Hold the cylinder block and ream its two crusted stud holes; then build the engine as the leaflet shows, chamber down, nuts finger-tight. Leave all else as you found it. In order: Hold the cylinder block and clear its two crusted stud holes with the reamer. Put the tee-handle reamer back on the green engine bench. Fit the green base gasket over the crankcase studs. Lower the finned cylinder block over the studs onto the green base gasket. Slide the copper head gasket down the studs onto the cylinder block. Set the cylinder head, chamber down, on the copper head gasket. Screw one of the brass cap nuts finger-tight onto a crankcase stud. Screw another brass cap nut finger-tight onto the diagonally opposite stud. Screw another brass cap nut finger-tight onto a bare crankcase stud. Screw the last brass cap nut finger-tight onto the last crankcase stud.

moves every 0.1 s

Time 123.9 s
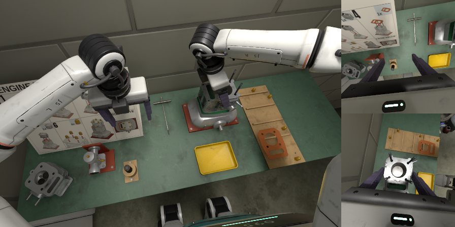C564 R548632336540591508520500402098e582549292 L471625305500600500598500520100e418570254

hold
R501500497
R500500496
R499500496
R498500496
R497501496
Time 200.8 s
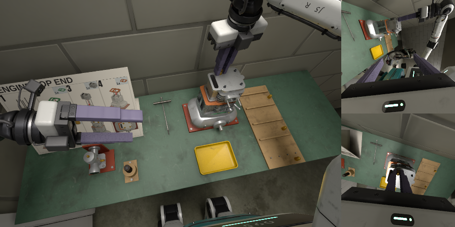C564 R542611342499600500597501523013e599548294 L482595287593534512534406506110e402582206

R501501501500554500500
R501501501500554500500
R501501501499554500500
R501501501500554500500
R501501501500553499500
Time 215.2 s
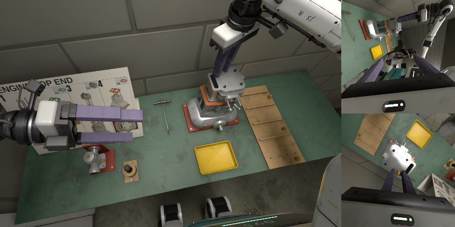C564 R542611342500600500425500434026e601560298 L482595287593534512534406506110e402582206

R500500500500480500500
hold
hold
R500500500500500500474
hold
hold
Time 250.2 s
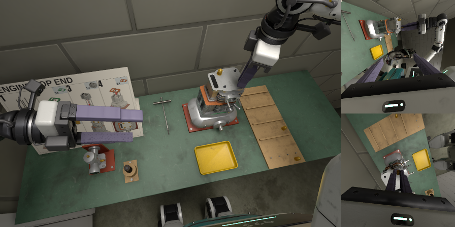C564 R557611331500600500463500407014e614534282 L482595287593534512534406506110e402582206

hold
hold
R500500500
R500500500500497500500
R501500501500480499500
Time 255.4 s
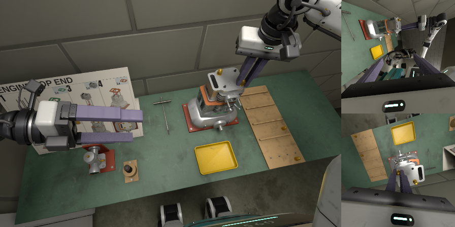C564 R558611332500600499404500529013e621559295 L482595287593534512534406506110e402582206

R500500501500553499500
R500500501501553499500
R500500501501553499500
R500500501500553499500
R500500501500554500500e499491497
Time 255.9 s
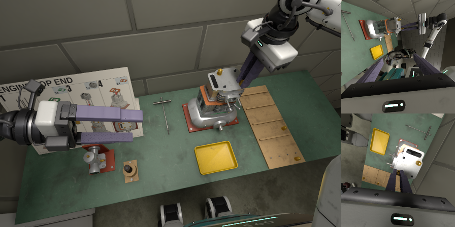C564 R558611331500600499472500596013e621555293 L482595287593534512534406506110e402582206

R500500501500554499500
R499500502500553499500
R499500502500553499500
R499500502500553500500
R500500502500553500500e498489495
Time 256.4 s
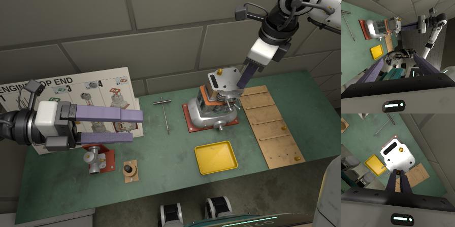C564 R558611331499600500566501575013e621551291 L482595287593534512534406506110e402582206

R500500502500553499500
R500500502500553499500
R500500503501554500500
R500500503501554500500
R500500503501553499500
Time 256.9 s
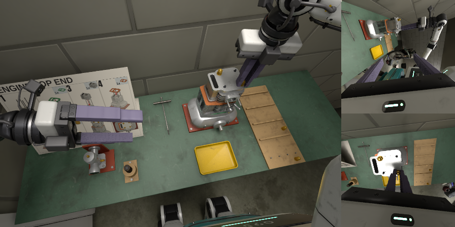C564 R558611331499600500599501485013e620546289 L482595287593534513534406506110e402582206

R500500503501553499500e495488494
R501500503501553499500
R501500503501553499500
R501500503500554499500
R501500503500554499500e492487493
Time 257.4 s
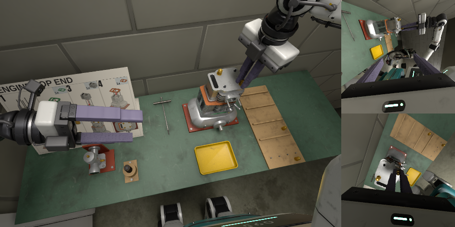C564 R558611331499600500541500409013e618541286 L482595287593534512534406506110e402582206

R501500502500553499500
R501500502500553499500
R501500502500551499500
R501500502500533499500
R501500502500513499500
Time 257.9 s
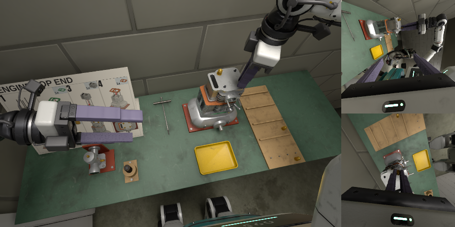C564 R558611331499600500464500407013e615535283 L482595287593534512534406506110e402582206

hold
hold
R500500500500500500500
hold
hold
hold
R500500500500500500513
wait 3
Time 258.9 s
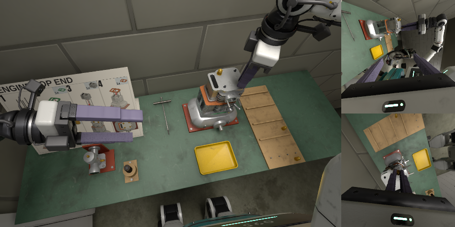C564 R558611331499600500463500407017e615535283 L482595287593534512534406506110e402582206

hold
hold
R500500500500499500500
R501500501500483499500
R501500501500462499500
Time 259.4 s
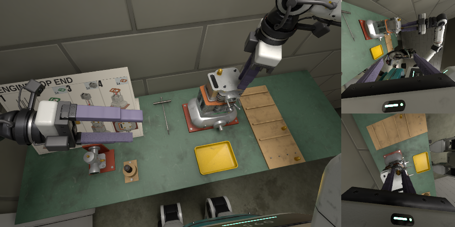C564 R558611331500600500480500402026e615536283 L482595287593534512534406506110e402582206

R500500501500450500500
R500500501500447500500
R500500500500447500500
R500500500500447500500
R500500500500447500500e505508504
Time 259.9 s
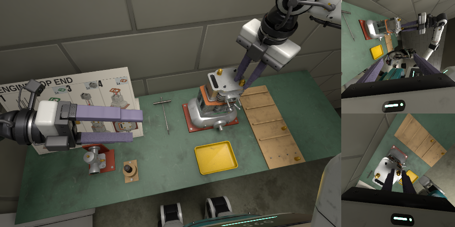C564 R558611332500600500571500430026e618542287 L482595287593534512534406506110e402582206

R500501500500447500500
R500501500500447501500
R500500500500447501500
R500500500500447500500
R500500500500447500500e501507503
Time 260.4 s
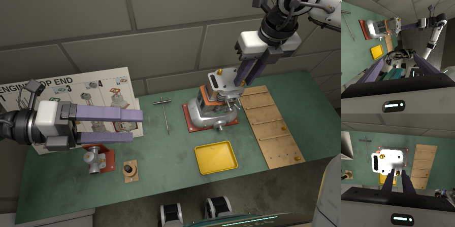C564 R558611332500600500598500521026e620548290 L482595287593534512534406506110e402582206

R500500500500447500500
R500500500500447500500
R500500500500447500500
R500500500500447501500
R500500499500447500500
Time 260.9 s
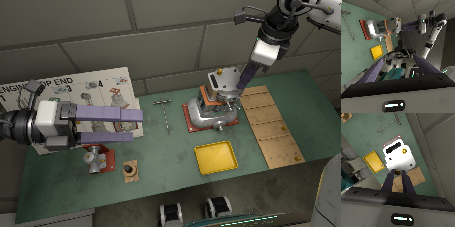C564 R558611332499600500535500594026e621553292 L482595287593534512534406506110e402583206

R500500500500447500500e499505503
R499500500500447500500
R499500500500447500500
R500501500500447500500
R501500500500447500500
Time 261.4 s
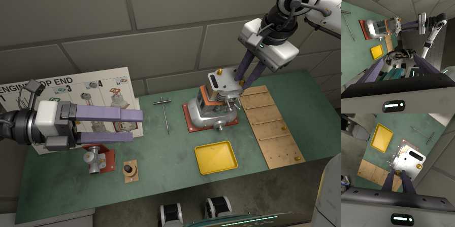C564 R558611332500600500440500580026e621556294 L482595287593534512534406506110e402582206

R500500500499447500500e500504501
R500500500499447500500
R500500500500446500500
R500500500500446500500
R500500500500447500500
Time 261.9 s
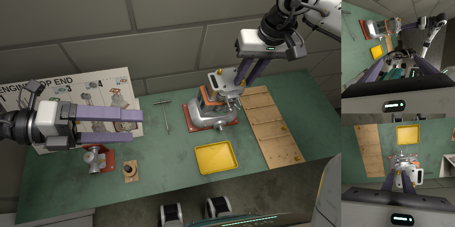C564 R558611332500600500400500493026e621560295 L482595287593534512534406506110e402583206

R500500500500447500500
R500501499500447500500e501504501
R500500500500448500500
R500500500500463500500
R500500500500484500500
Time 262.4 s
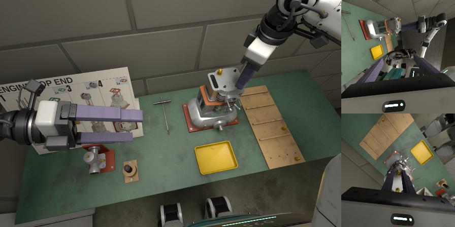C564 R558611332501600500438500422026e621562296 L482595287593534512534406506110e402582206

hold
hold
R500500500500500500474
hold
hold
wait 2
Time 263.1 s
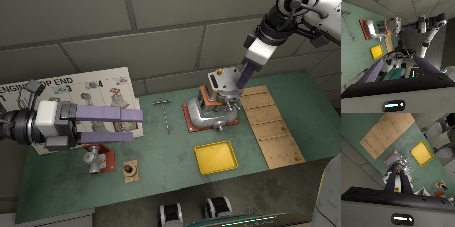C564 R558611331500600500439500421013e621563296 L482595287593534512534406506110e402582206

hold
R501500501500507500500
R501500501500527500500
R501500501500545500500
R500500501500552500500e501492497
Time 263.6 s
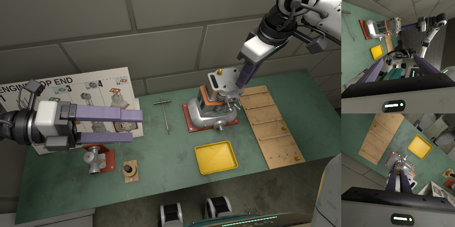C564 R558611331500600500415500448013e621562296 L482595287593534512534406506110e402582206

R500500501500554500500
R500500501500554499500
R500500501500554499500
R500500501500553500500
R500500501501553500500e501492497
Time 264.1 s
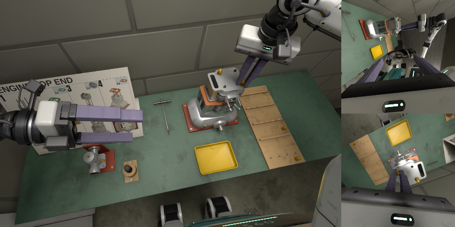C564 R558611331500600499410500544013e621559294 L482595287593534512534406506110e402582206

R500500501500553499500
R500500501500549499500
R500500501500536499500
R500500501500523500500
R500500501500518499500
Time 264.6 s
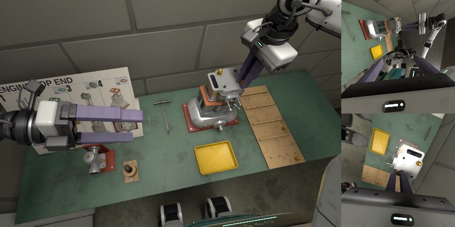C564 R558611331499600499465500594013e622556293 L482595287593534512534406506110e402582206

R500500501500518499500
R500500501500518500500
R500500502500522500500e499494498
R500500502500535499500
R500500502500547499500
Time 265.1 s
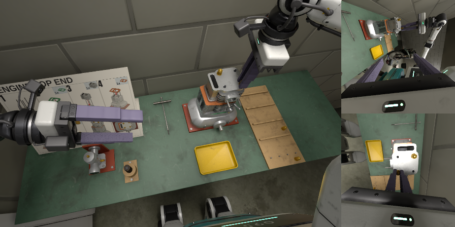C564 R558611331499600500509501600013e621554292 L482594287593534512534406506110e402582206

R500500502500552499500
R500500502500553499500
R500500502500553499500e497489495
R500500502501549500500
R500500502501536500500
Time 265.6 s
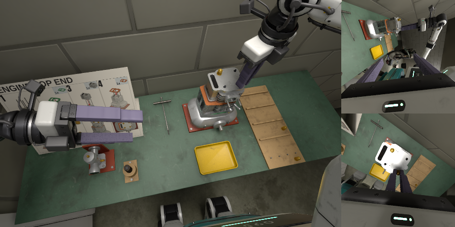C564 R558612331499600500587501549013e621549290 L482595287593534512534406506110e402583206

R500500502500523500500
R500500502500518500500
R500500502500518500500
R500500502500518499500
R500500502500517499500
